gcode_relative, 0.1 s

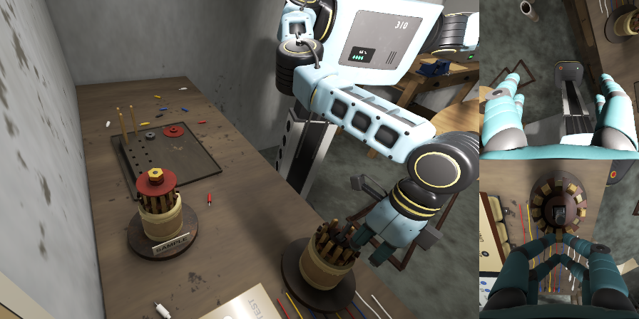R 613 -169 1011, -1 2 -100, -50 87 2, 5, tips 19 -10 130, 19 11 131, -19 7 130, -19 -4 130. L 421 151 1259, 0 0 -100, 0 -100 0, 112, tips 19 66 131, 19 -66 131, -19 -66 131, -19 66 131. Base. Camera 819 -469 1390, -76 13 -63, 7 99 11

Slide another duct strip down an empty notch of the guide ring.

T1 G91 G1 X-0.2 Y-0.1 Z1.0 A0.0 B0.0 C0.0 S9.3
T1 M100 (thumb) 0.4 -2.5 0.2
T1 M100 (index) 0.0 2.4 0.6
T1 M100 (middle) 0.0 2.8 0.1
T1 M100 (ring) 0.0 -2.0 0.2
